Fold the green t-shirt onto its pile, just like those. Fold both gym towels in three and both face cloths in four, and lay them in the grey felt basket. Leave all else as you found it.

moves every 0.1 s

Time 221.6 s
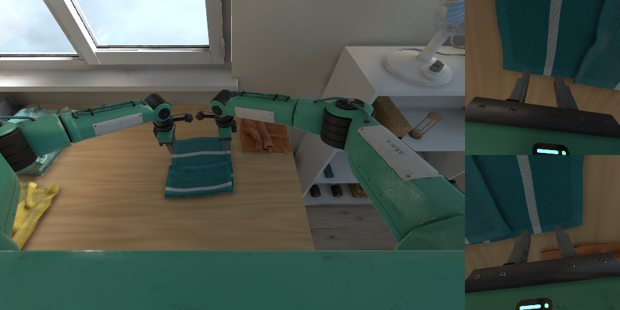C556 R494667378500600500495500600042e567585326 L439667373500600499505499400041e379583308 E500554

R501492519 L500492520
R501493517 L500493517e513495511
R500495513 L500494514e512495510
R501496511 L500495511e510500507
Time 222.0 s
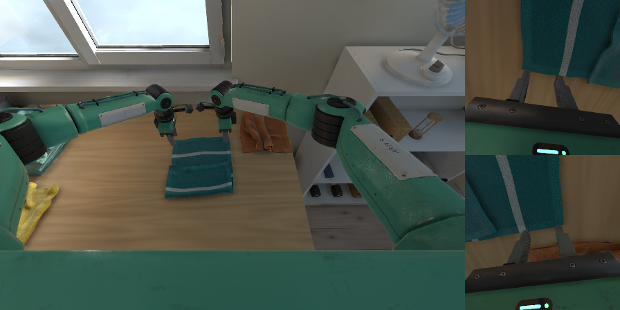C556 R494664386501600500495500600042e561584326 L439664382500600499505499400041e383581312 E500554

R501497507 L501497507
R501498504 L501498504
hold
hold
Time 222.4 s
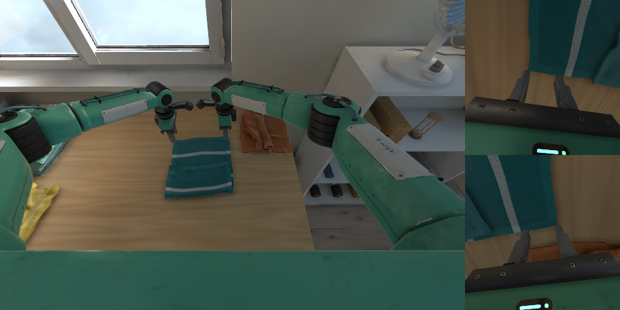C556 R494664389500600500495500600042e559584326 L439664384500600500505500400041e385581313 E500554

hold
R501499499
R501500499 L500500499
R501509499 L499509499
R501518500500500501500 L499518499
R501522500 L499522499
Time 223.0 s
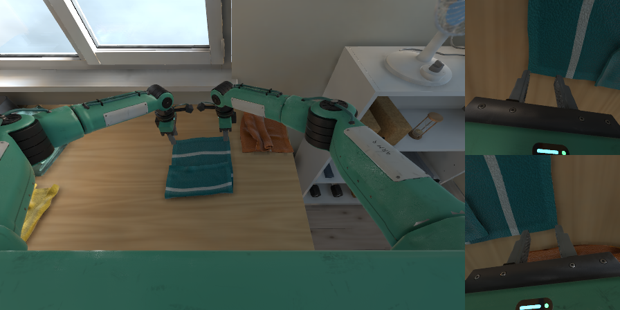C556 R494668389500600500495500600042e558586326 L438668384500600500505500400041e385584313 E500554

R501520500 L498520499
R501511499 L499511499
hold
L501498499
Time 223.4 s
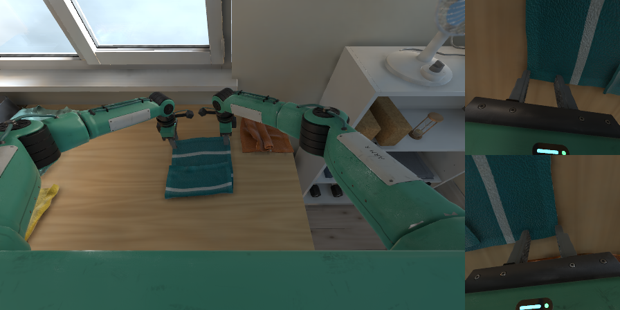C556 R494674389500600500495500600042e555590324 L437674384500600500505500400041e387587312 E500554

hold
R501500499 L501500499
R502503498501501500500 L501503499
R502507498 L501506499501499500500
